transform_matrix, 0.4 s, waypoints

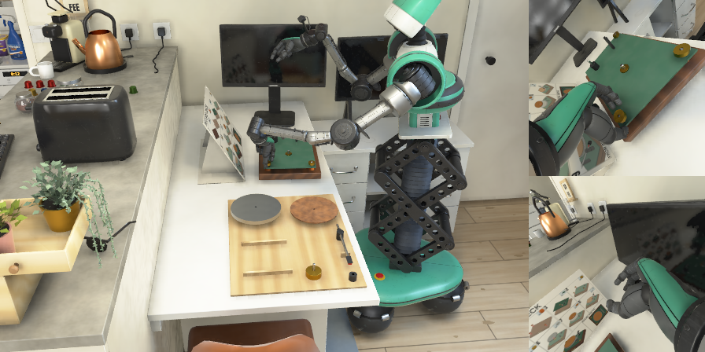R 604 -199 382, 59 50 -64, 65 -76 1, 20, tips 14 23 124, 15 71 126, 7 44 74, -10 40 66, -22 39 59. L 566 177 71, 0 -1 -100, 7 100 -1, 42, tips 15 -18 124, 24 -75 125, 6 -75 125, -10 -40 66, -22 -39 59. Base. Camera 184 1952 1034, 19 -85 -49, -98 -21 -2
right matrix: 0.482 0.647 0.591 0.604 0.415 -0.763 0.496 -0.199 0.771 0.006 -0.636 0.382; gripper: 0.020; thumb: 0.014 0.023 0.124; index: 0.015 0.071 0.126; middle: 0.007 0.044 0.074; ring: -0.010 0.040 0.066; little: -0.022 0.039 0.059
left matrix: -0.998 0.069 0.005 0.566 0.069 0.998 -0.009 0.177 -0.005 -0.009 -1.000 0.071; gripper: 0.042; thumb: 0.015 -0.018 0.124; index: 0.024 -0.075 0.125; middle: 0.006 -0.075 0.125; ring: -0.010 -0.040 0.066; little: -0.022 -0.039 0.059
base: 0.000 0.000 0.000

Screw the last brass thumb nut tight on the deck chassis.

right matrix: 0.482 0.647 0.591 0.604 0.415 -0.763 0.496 -0.199 0.772 0.007 -0.636 0.382; thumb: 0.015 0.023 0.124; index: 0.015 0.070 0.126; ring: -0.010 0.040 0.065; little: -0.021 0.039 0.059
left matrix: -0.998 0.070 0.005 0.575 0.070 0.998 -0.009 0.150 -0.005 -0.009 -1.000 0.073; little: -0.021 -0.040 0.058
